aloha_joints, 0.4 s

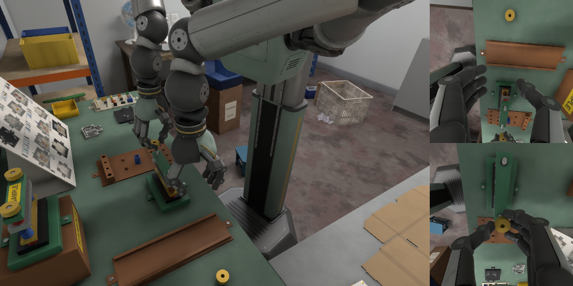R joints 133 -3 -139 111 -31 23 -159, 470 -15 166, 4 -1 -100, 100 -6 4, 23, tips 0 -19 145, 23 11 145, 0 22 148, -23 12 145. L joints 122 36 -128 110 -66 19 -33, 498 221 182, -4 1 -100, 98 -21 -4, 52, tips 0 36 145, 23 -34 146, 0 -34 147, -23 -34 146. Torso joints 742. Base. Camera 750 564 600, -54 -61 -58, -75 66 0
[2.123, 0.632, -2.229, 1.926, -1.159, 0.333, -0.577, 0.41, 0.000, 0.036, 0.145, 0.023, -0.034, 0.146, 0.000, -0.034, 0.147, -0.023, -0.034, 0.146, 2.323, -0.052, -2.434, 1.934, -0.541, 0.405, -2.779, 0.18, 0.000, -0.019, 0.145, 0.023, 0.011, 0.145, 0.000, 0.022, 0.148, -0.023, 0.012, 0.145, 0.742, 0.000, 0.000, 0.000]

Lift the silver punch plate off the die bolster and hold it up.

[2.123, 0.631, -2.228, 1.926, -1.159, 0.333, -0.575, 0.42, 0.000, 0.036, 0.145, 0.023, -0.035, 0.146, 0.000, -0.034, 0.147, -0.023, -0.034, 0.146, 2.327, -0.025, -2.440, 1.966, -0.544, 0.379, -2.754, 0.07, 0.000, -0.016, 0.144, 0.023, 0.014, 0.146, 0.000, 0.011, 0.145, -0.023, 0.014, 0.145, 0.742, 0.000, 0.000, 0.000]
